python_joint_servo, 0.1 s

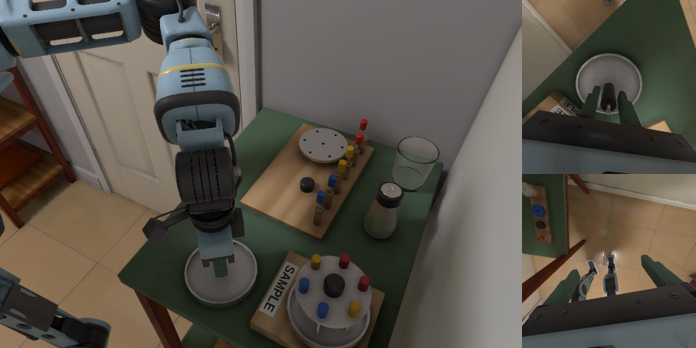R joints 20 -1 -15 114 0 -115 15, 359 -166 765, 0 0 -100, 0 -100 0, 110. L joints 112 30 -111 104 88 -70 -89, 452 119 895, 0 -1 -100, -28 96 -1, 32. Torso joints 464. Base. Camera 564 -220 1474, -8 68 -73, 99 10 -1
right.servo_j([0.354, -0.011, -0.262, 1.988, -0.006, -2.008, 0.260])
right.gripper.move(0.110)
left.servo_j([1.954, 0.516, -1.934, 1.819, 1.529, -1.223, -1.556])
left.gripper.move(0.032)
torso.move(0.464)
base.move(0.000, 0.000, 0.000)

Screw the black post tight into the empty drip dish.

left.servo_j([1.940, 0.520, -1.917, 1.822, 1.514, -1.237, -1.064])
